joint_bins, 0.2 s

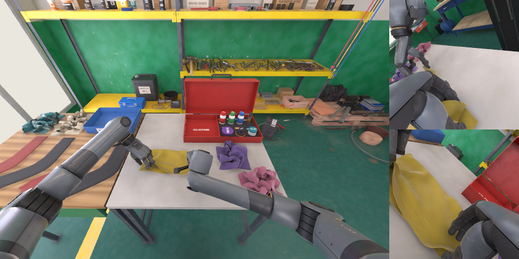R joints 33 28 -63 103 8 -73 65, 534 13 851, 0 0 -100, 99 17 0, 29, tips 17 24 123, 26 69 124, 6 69 125, -13 40 67. L joints 35 43 -28 76 89 -93 -90, 550 250 853, 1 0 -100, 37 93 0, 28, tips 17 -24 123, 26 -69 124, 6 -69 124, -13 -40 66. Torso joints 700. Base. Head 0 42. Camera 134 0 1461, 74 0 -67, 0 -100 0

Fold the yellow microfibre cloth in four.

129 131 126 136 128 124 131 125 128 119 128 129 136 128 128 137 128 128 128 128 126 134 126 137 133 130 132 74 128 128 128 128 128 128 128 128 128 128 128 128 128 128 128 128 128 128
